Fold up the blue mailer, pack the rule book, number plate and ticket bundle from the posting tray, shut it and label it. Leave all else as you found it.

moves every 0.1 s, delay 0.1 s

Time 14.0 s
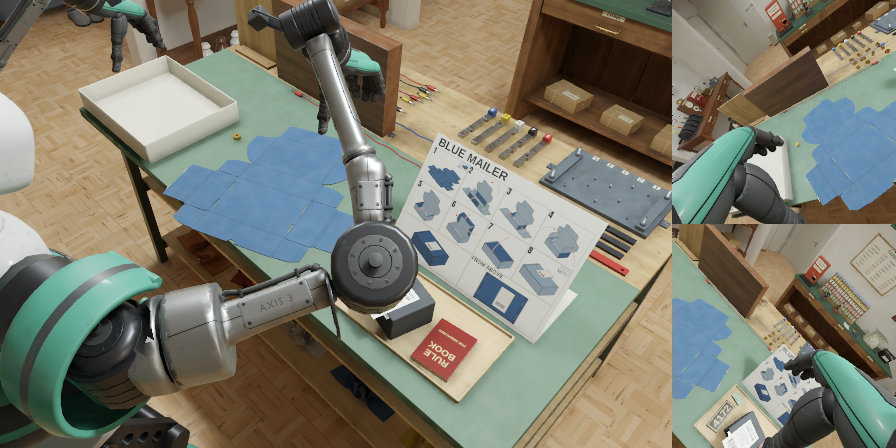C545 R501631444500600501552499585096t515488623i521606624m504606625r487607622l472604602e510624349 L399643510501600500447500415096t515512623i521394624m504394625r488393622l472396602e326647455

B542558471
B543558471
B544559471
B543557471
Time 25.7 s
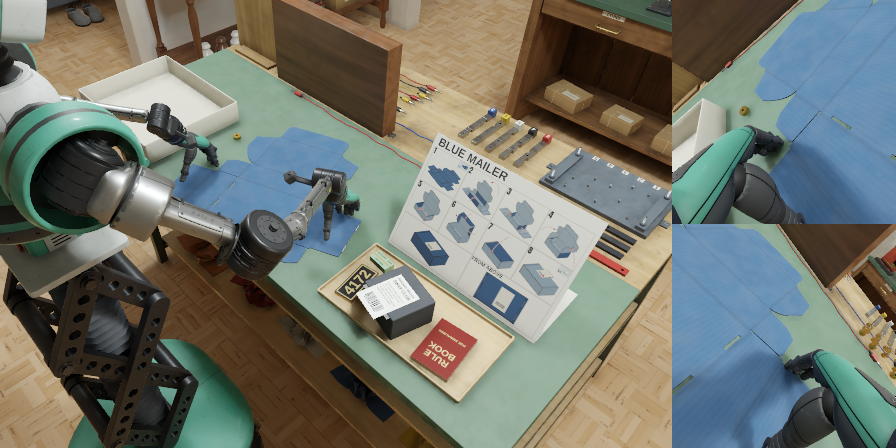C545 R498754499496599488533513593096t515488623i521606624m503609625r487607622l472604602e467678406 L402756551491599490437486423096t515512623i521394624m504394625r488393622l472396602e308682533

R483501474496509502500m501495501 L504500505498509502500
R484501474496509502500 L505500505498509501500
R483501473496509502500m500495501 L505500505498509501500m501498500
R483501474497509502500m500495501 L505499505498509502500
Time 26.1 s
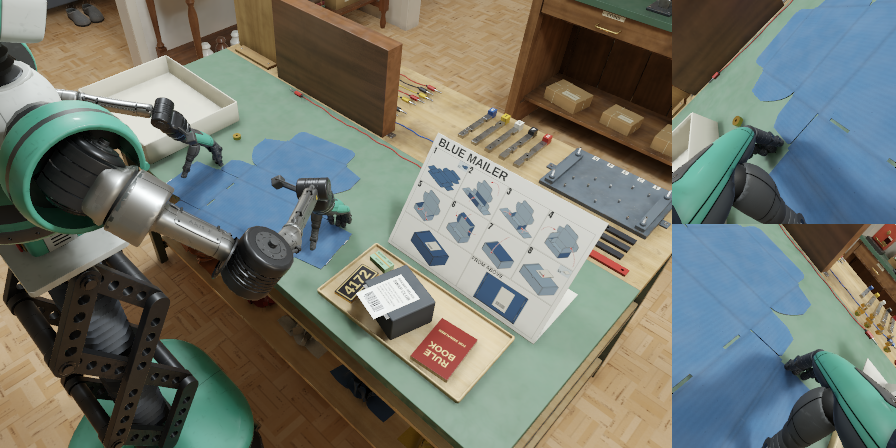C545 R491754489493599486544516588096t515488623i521606624m504608625r487607622l472604602e467677395 L404755553487599489428483433096t515512623i521394624m504395625r488393622l472396602e310680535

R483502474497509502500 L505499504497509502500m500497501
R485501476497509502500 L505499504498508502500
R490501483497506501500 L503500503499505501500m500497500
hold
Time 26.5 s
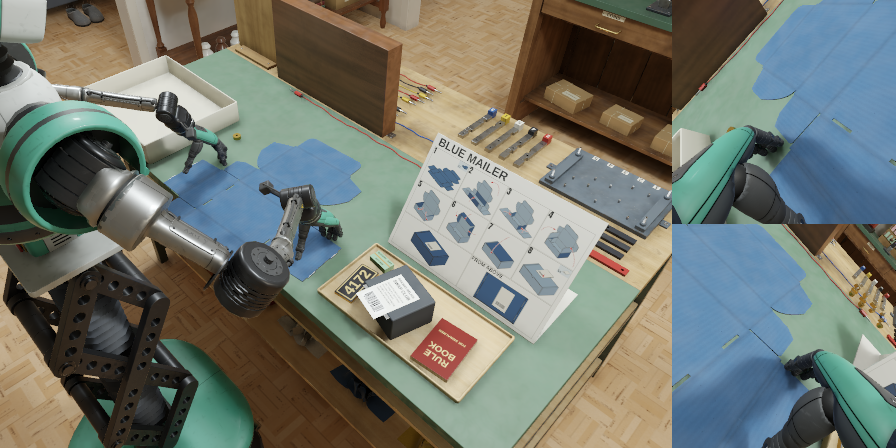C545 R485754479489598485555518582096t515488623i521606624m504606626r487607622l472604602e466676386 L406755555483598489421480442096t515512623i521394624m504395626r488393622l472396602e312679537

hold
hold
R492491501499498501500m499499500 L503490505499499499500
R482481504500496501500 L508480510499498496500
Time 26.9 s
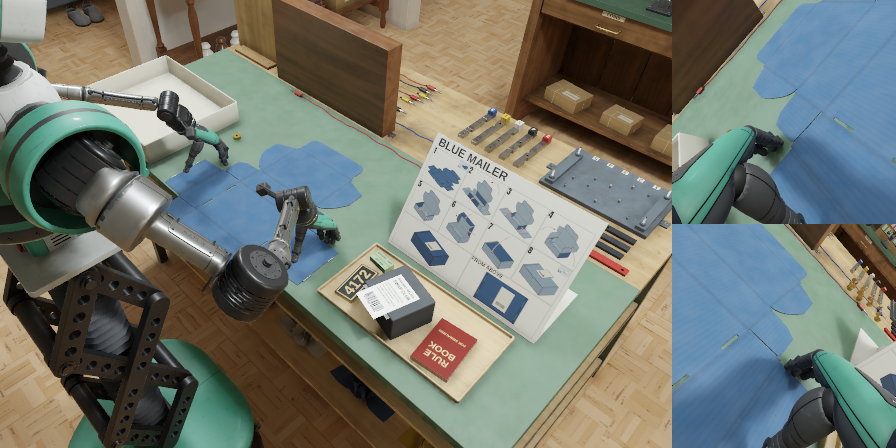C545 R484754478489598484556519580096t515488623i521606624m504605626r487607622l472604602e466675385 L406755555483598489420480444096t515512623i521394624m504394626r488393622l472396602e313679537

R469483510502492500500m500501500 L515482519499496492500m499500500
R459493513503490499500m500502500 L519494524498495489500m500501500
R452500515504488499500 L521501528498494488500m500502500
R452501516505488499500m500502499e495510507 L522501530499493487500
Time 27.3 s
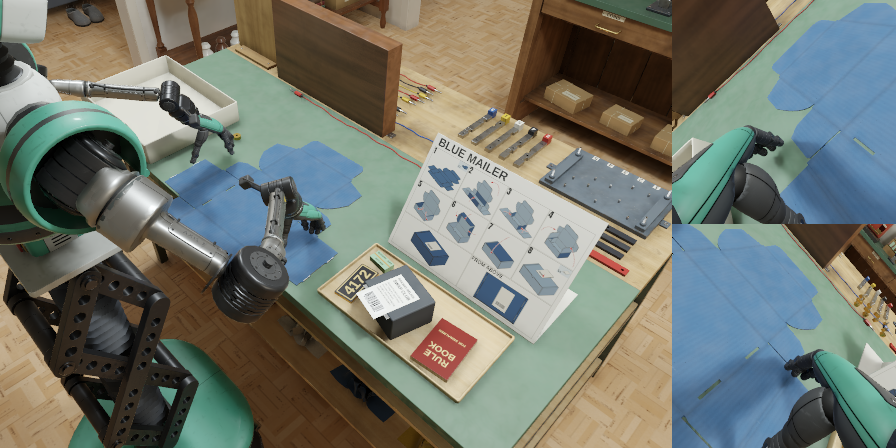C545 R473748481491599485548517586096t515488623i521606624m504605626r487607622l472604602e465676384 L412750562493599486421486440096t515512623i521394624m504392625r488393622l472396602e314678538

R452502516505488499500e495510509 L523502529499493487500
R452502516504488499500 L522502529499494487500
R452502515504487499500 L522502528499494487500
R452502515505487499500 L522502529499493487500
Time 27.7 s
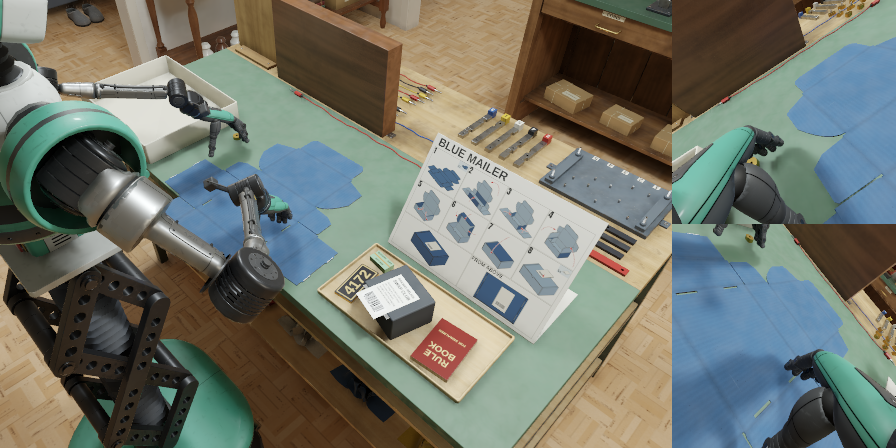C545 R453749488495599490533511594096t515488623i521606624m504607625r487607622l472604602e463680388 L422751574512598484425498434096t515512623i521394624m504394625r488393622l472396602e320681537

R452501516505488498500 L522503528499493487500
R452501516505488498500 L522503528499493487500
R452502515504488499500 L523502529499493487500
R456502514504489499500 L521502527499494488500
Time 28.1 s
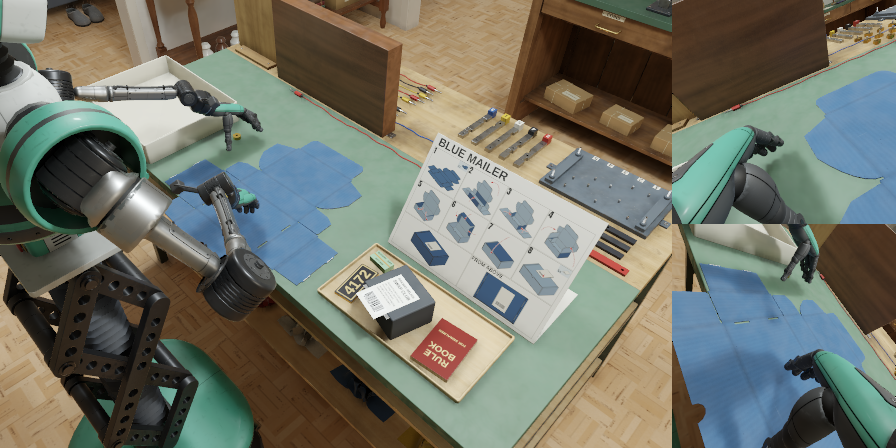C545 R433750495499600496516504599096t515488623i521606624m504607625r487607622l472604602e458687393 L431752585530594483432509427096t515512623i521394624m504394625r488393622l472396602e330683536

R472501509503493499500 L513502517500496492500
R489500503 L505501507
L501500501501499499500
L500499500e499498502
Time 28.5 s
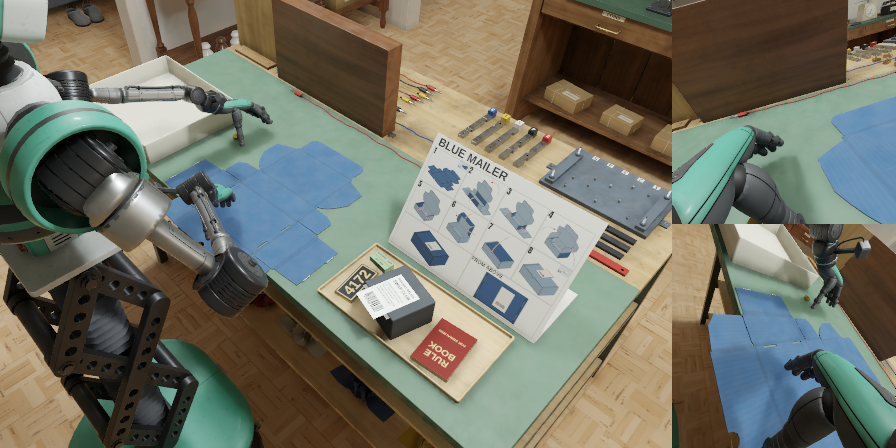C545 R421751499501600500506500600096t515488623i521606624m504607625r487607622l472604602e455691397 L438752593542589484438515423096t515512623i521394624m504394625r488393622l472396602e339683535

hold
hold
hold
Rr500498500
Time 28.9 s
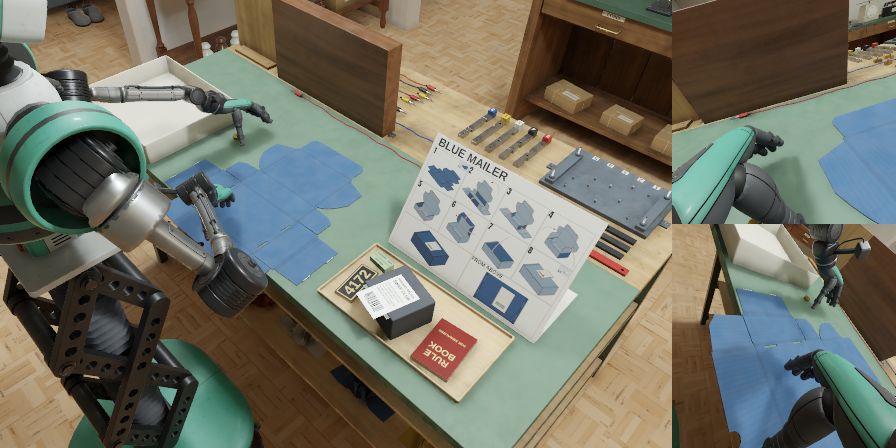C545 R421751499500600500506500600096t515488623i521606624m504607625r487607622l472604602e455690397 L438752593542589485438516423096t515512623i521394624m504394625r488393622l472396602e338682535

Ri501500500m501500500r500480501l501492504
Ri502500500m502500500r501448487l503463506
Ri502500500r502438457l507439486
Ri502500500r502458447l506447460
Rm501500500r502486461l505473456
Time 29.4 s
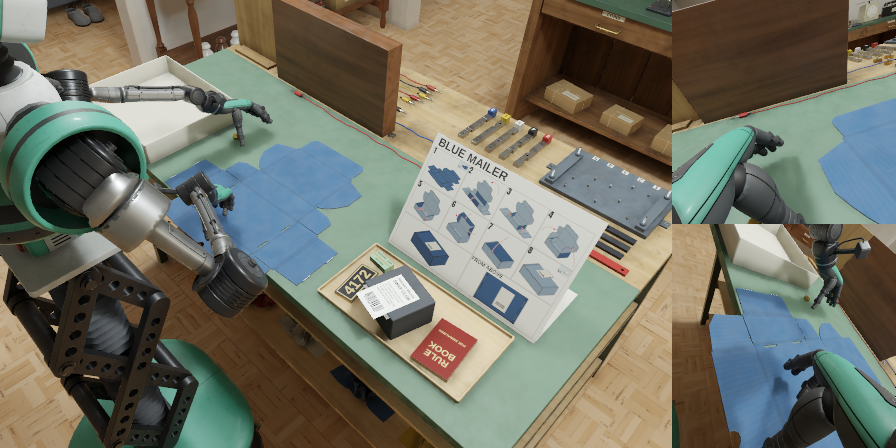C545 R421751498500600500506500600096t515488623i523606624m505607625r488554607l474565607e455690397 L438752593542589485438516423096t515512623i521394624m504394625r488393622l472396602e338682535

Rr501499487l501496474
Rr500500498l500500492
Rr500500498
Rl500500498 Lt517492502i501493497m500497500
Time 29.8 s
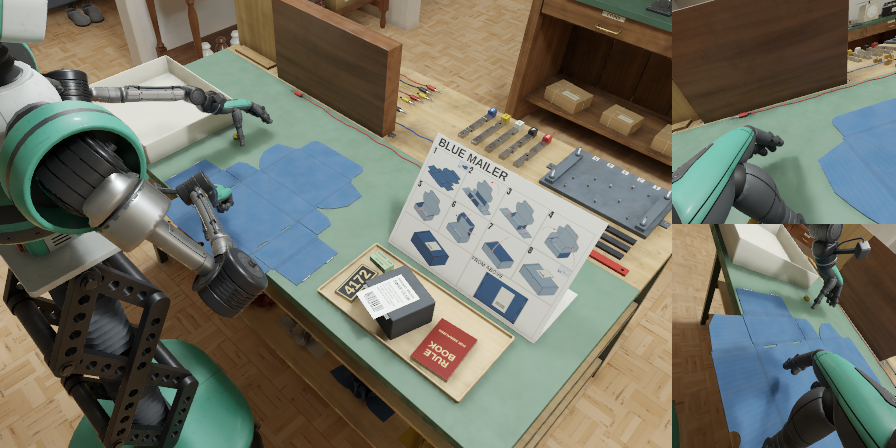C545 R421751498500600500506500600096t515488623i524606624m506607625r490540570l479539564e455690397 L438752593542589485438516423096t515512623i521394624m504394625r488393622l472396602e338682535

Lt547462497i502480490m500484497r499492498l499498499
Rr500500498l500500498 Lt559431480i504471482m500470490r498479491l496494496
Rl500500498 Lt538411460i505469476m500462481r496474486l492488490
Lt496418454m500474484r496473481l491486488
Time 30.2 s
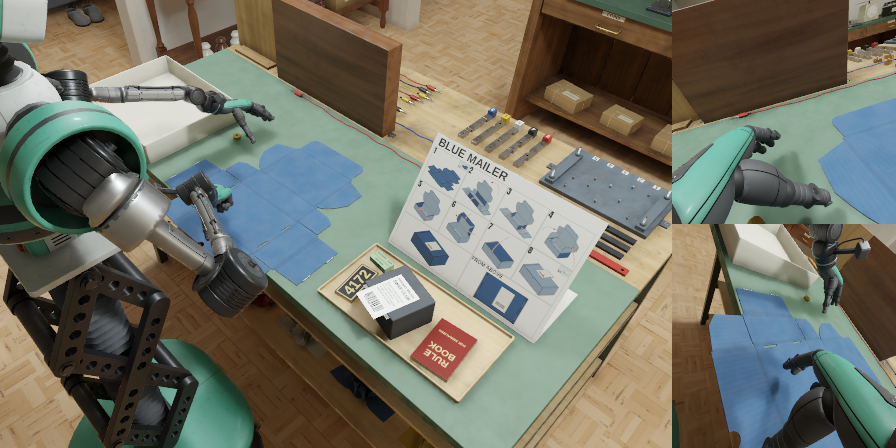C545 R421751498500600500506500600096t515488623i524606624m506607625r490540567l479539562e455690397 L438752593542589485438516423087t562479621i523377616m504377622r487384619l471394601e338682535

Rl500500498 Lt478448469i502491490l492487487
Lt485480489i500497497m500493493r499494495l496494493
Lt493496499i499508506m500498498r500501501l498498497
Lt502502501i498529513m500517511r501512509l500501501
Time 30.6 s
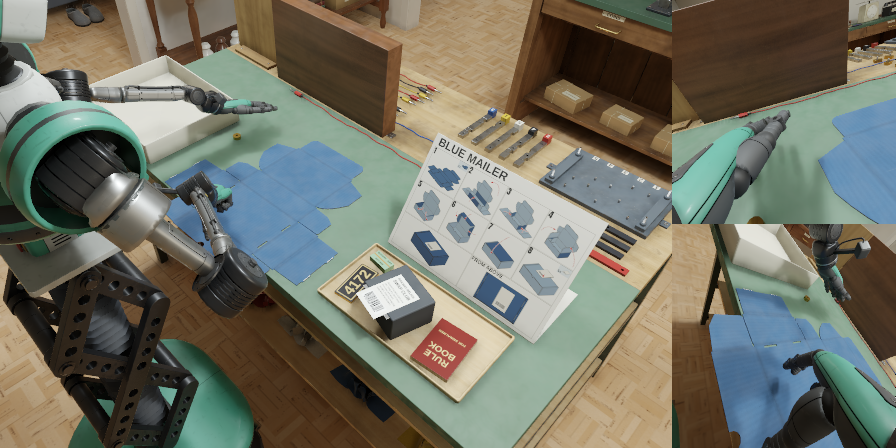C545 R421751498500600500506500600096t515488623i524606624m506607625r490540566l478539560e455690397 L438752593542589485438516423029t561399576i526359601m504350606r483358601l461380589e338682535

Lt502502502i497549509m501545515r502533513l502515508
Lt504504502i498548497m501558506r503551506l505535508
Lt503503503i499530492m501544495r503548495l506544499
Lm500523493r502527492l504531494
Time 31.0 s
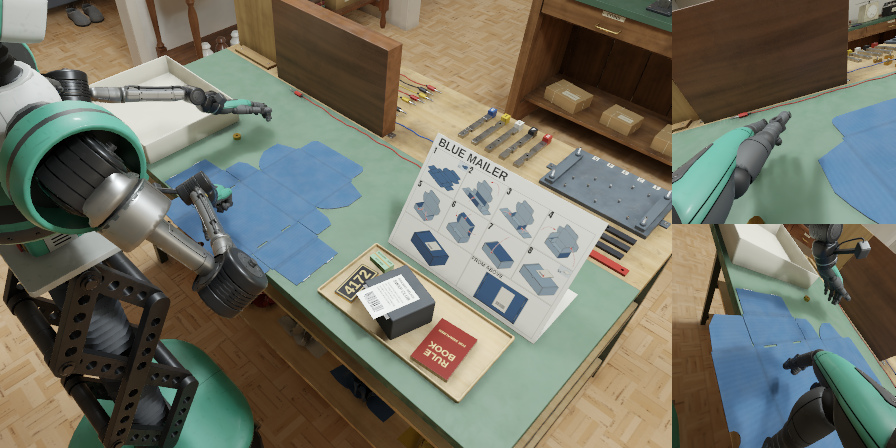C545 R421751498500600500506500600096t515488623i524606624m506607625r490540566l478539559e455690397 L438752593542589485438516423000t562401578i523407611m505393619r485393615l464399600e338682535

Li500503498m500508496
Lt500501500i500501499r500503498l500504497
R500501500 Ll500503497
R500509500 Ll500502498
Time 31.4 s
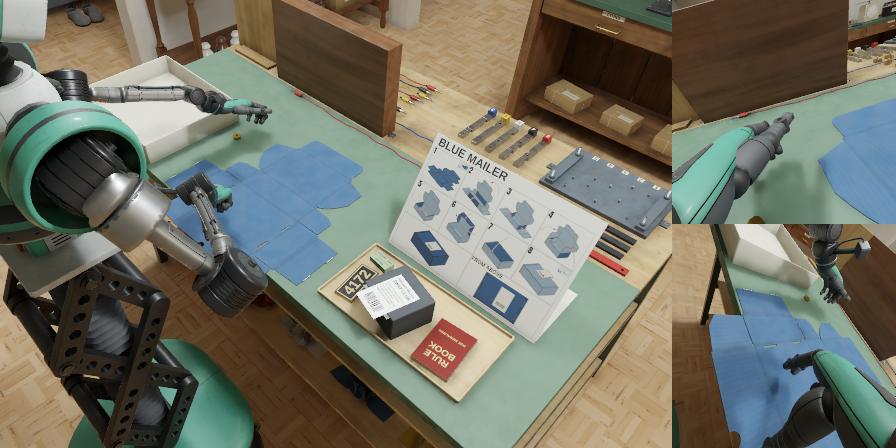C545 R421751498500600500506500600096t515488623i524606624m506607625r490540566l478539559e455690397 L438752593542589485438516423000t564404580i523419605m505416611r487420607l468430593e338682535

R500517500e498502501
R499517499504499498500
R499512499509500495500
R498508497512500493500
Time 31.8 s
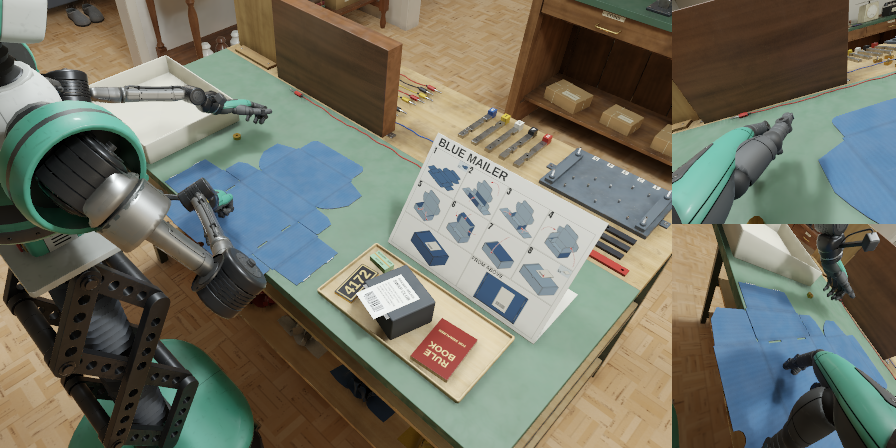C545 R421756499501600502505498600096t515488623i524606624m506607625r490540566l478539559e454691397 L438752593542589485438516423000t564405580i523420605m505416611r487421606l468432591e338682535

R497505496513500491500
R497505496513500491500
R498505497512500491500
R498505498511500491500
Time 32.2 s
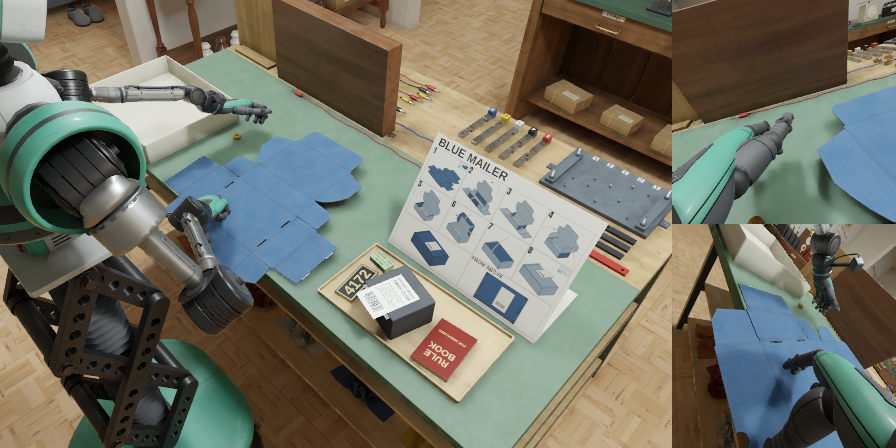C545 R421758498512597519504481598096t514487623i524606624m506607625r490540566l478539559e448694390 L438752593542589485438516423000t564405580i523420605m505416611r487421606l468432591e338682535

R498505498510500491500t502501501m500499501
hold
R500504499
Rm501498501
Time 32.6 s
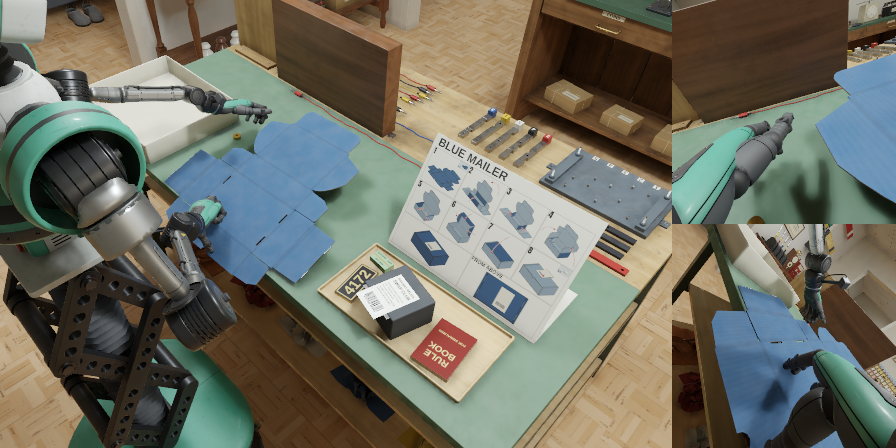C545 R420758498523592530501469595096t513487623i524606624m506608625r490540566l478539559e442697385 L438752592542589485438516423000t564405580i523420605m505416611r487421606l468432591e338682535

Rt504502501
Rm501497501
Rm501497500
Rt504502501
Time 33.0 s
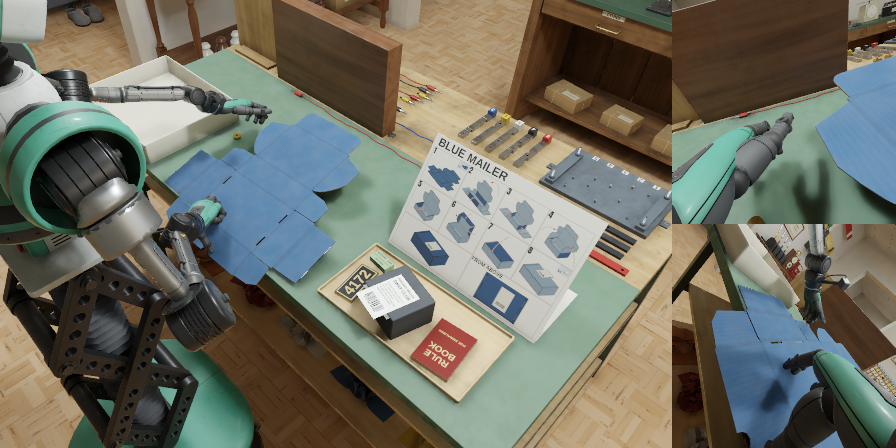C545 R420758498523592530501469595096t514487623i524606624m506607626r490540566l478539559e442697385 L438752592542589485438516423000t564405580i523420605m505416611r487421606l468432591e338682535

Rt505502501 L506499496
L521498484
Rm501497501 L533497472
Rm501497501 L533497466
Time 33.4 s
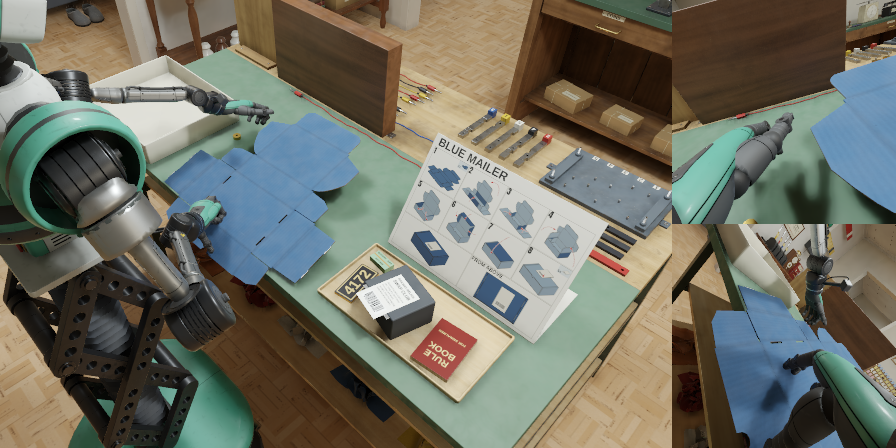C545 R420758498523592530501469595096t514487623i524606624m506607625r490540566l478539559e442697385 L441752590542589485438516423000t564405580i523420605m505416611r487421606l468432591e340683535

R501502500498501502500t506503501 L525495469
R502501502494501506500m500496501 L514489478
R504500503490499509500 L504486488
R506499503487495510500 L499490495
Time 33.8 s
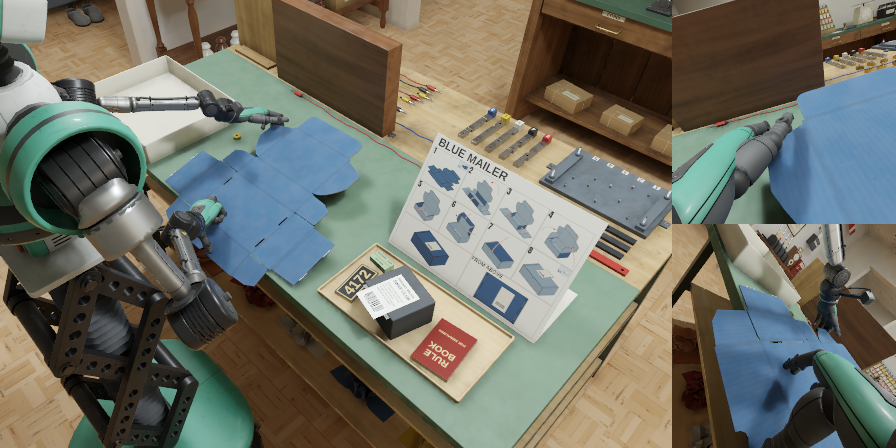C545 R420758498520594527502472596096t517487623i524606624m507606625r490540566l478539559e443697386 L451749578542589485438516423000t564405580i523420605m505416611r487421606l468432591e342686531

R508500503486492508500e531482522 L497493496499501500500
R509500503486490502500 L494489493499502501500
R510500502487488496500 L491483490499503501500
R508501501490487492500t498502501m500500501 L490480489500504500500
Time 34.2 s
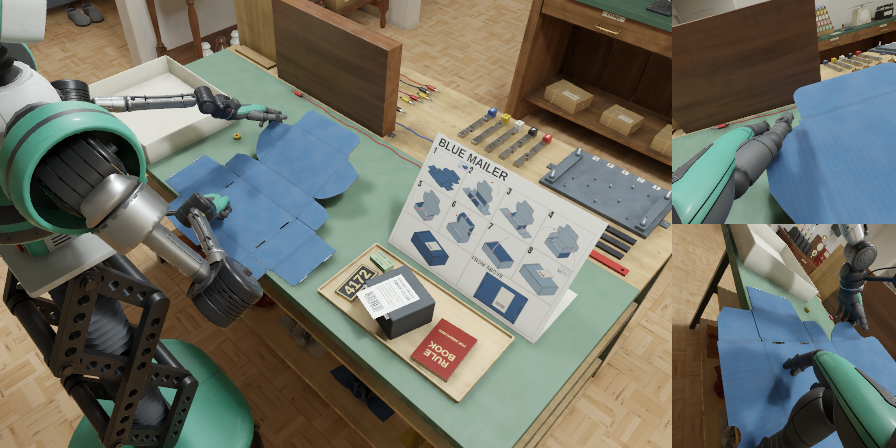C545 R422757499510599512495488599096t521488623i524606624m507604625r490540566l478539559e454691394 L450745575542589484438515423000t564405580i523419605m505416611r487421606l468432591e338687531

R508503501493487490500t497501500 L489481488499504500500
R507504500497487489500t496499500m499501501 L488481487499504501500i500502500
R508504500500486488500t496498499 L488481487499505502500i500503499
R508504500502486488500m498502500 L488481488499505501500
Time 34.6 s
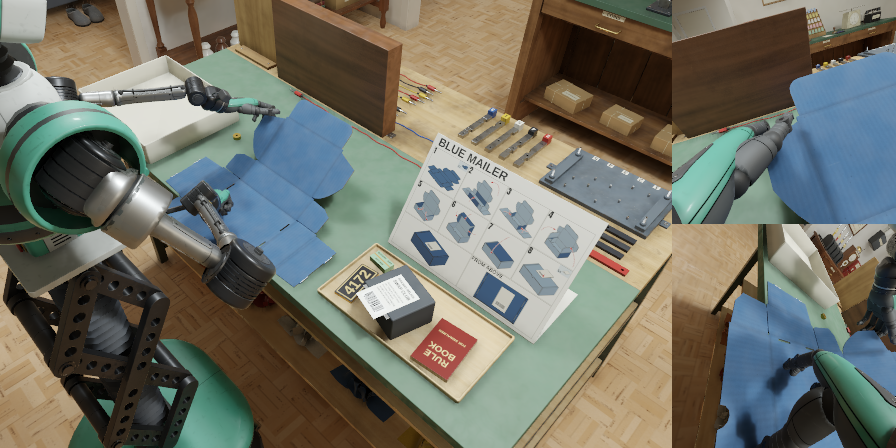C545 R425756499521598508475497597096t518490624i524606624m507604625r490540566l478539559e459687400 L445737571540590481434514426000t564405580i523418605m505416611r487421606l468432591e330686533

R508504500502486488500m498503500 L488481488499505501500
R507505500503487487500 L486483486498505501500i501503500
R507505501504487487500m499503500 L484483485498506501500e480488508
R507505501505487487500m500501500 L482484483499506502500
